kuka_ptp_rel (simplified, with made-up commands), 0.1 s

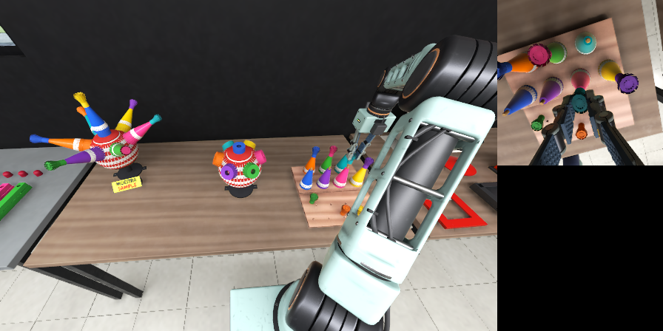R joints 40 36 10 78 -6 66 -28, 505 -323 178, 0 0 -100, -4 -100 0, 19. Torso joints 342. Base. Camera 1 129 661, 70 -5 -71, -7 -100 0

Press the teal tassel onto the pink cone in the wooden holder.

PTP_REL {A1 0.00, A2 0.06, A3 0.00, A4 -0.03, A5 0.00, A6 0.00, A7 -0.01}
GRIP(15.6)
